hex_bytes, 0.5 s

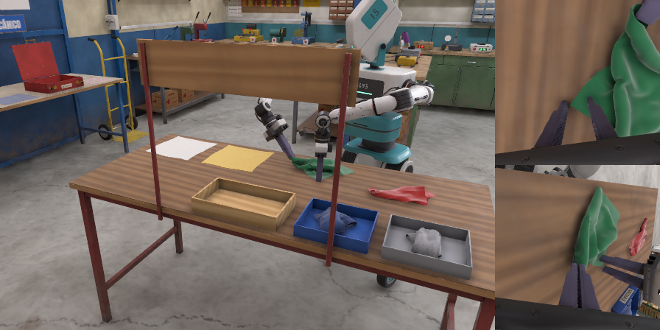R 202 665 1678, 51 74 -44, 50 -67 -55, 3. L 311 708 1545, 0 100 3, 18 -3 98, 40. Base. Camera 1523, 0 39 92, 100 0 0

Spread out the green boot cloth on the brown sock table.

800800800800800800F5B80381981B8008007E3C05800800800
